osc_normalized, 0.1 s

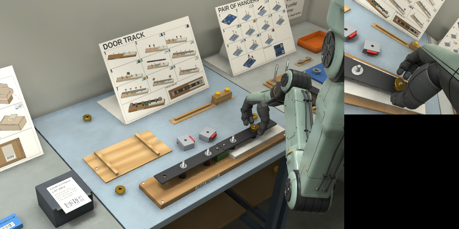R 522 -185 931, 0 -1 -100, 100 -3 0, 46, tips 19 24 149, 31 88 150, 8 89 150, -13 49 79. Base. Camera -393 662 1812, 71 -41 -57, -48 -88 4

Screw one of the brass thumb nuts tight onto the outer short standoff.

[-0.001, -0.004, 0.003, -0.002, -0.002, 0.221, 0.19, 0.000, 0.000, 0.000, 0.000, 0.000, 0.000, 0.000, 0.000, 0.000, 0.000, 0.000, 0.000, 0.000, 0.000, 0.000]
